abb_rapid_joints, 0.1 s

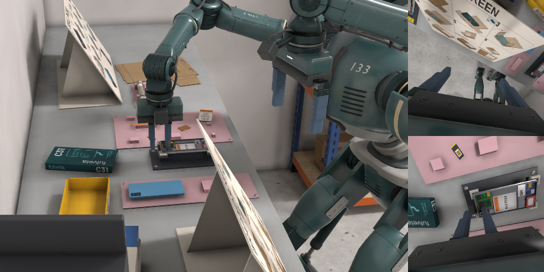R joints 109 34 -115 86 -73 78 -28, 518 -186 836, -1 -1 -100, -96 27 0, 26. L joints 149 39 -125 80 -50 105 -148, 441 273 1113, 0 0 -100, 0 -100 0, 110. Torso joints 248. Base. Camera 1015 1062 1570, -39 -79 -47, -90 43 2
T_ROB_R: MoveAbsJ [109.3,33.8,-115.3,86.3,-72.7,77.9,-27.5], vmax, fine, tool0;
T_ROB_R: g_MoveTo 26.3;
T_ROB_L: MoveAbsJ [148.6,39.1,-125.2,79.7,-49.6,104.8,-148.1], vmax, fine, tool0;
T_ROB_L: g_MoveTo 110.0;
Set_torso [248.1];
Set_base [0.0,0.0,0.0];

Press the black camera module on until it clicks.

T_ROB_R: MoveAbsJ [108.8,33.7,-115.5,86.3,-73.1,77.5,-27.3], vmax, fine, tool0;
T_ROB_L: MoveAbsJ [148.6,39.0,-125.2,79.5,-49.6,104.8,-148.1], vmax, fine, tool0;
Set_base [-0.1,-0.1,0.0];
